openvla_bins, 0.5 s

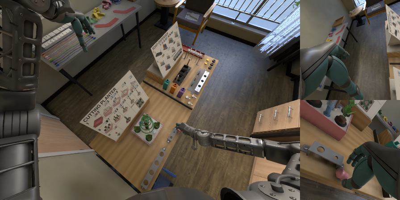R 250 241 807, 7 35 94, -73 -62 28, 45, tips 15 17 124, 24 76 125, 6 77 125, -10 41 66. L -270 -265 440, 0 41 91, -1 91 -41, 96, tips 15 12 123, 21 -106 124, 4 -106 125, -13 -107 122. Base. Head -10 66. Camera 894, 0 -41 -91

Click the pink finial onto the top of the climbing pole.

127 131 135 128 129 131 119 128 128 128 128 128 128 128 128 128 128 128 128 128 128 128 128 128 128 255 128 128 128 128 128 128 128 128 128 128 128 128 128 128 128 128 128
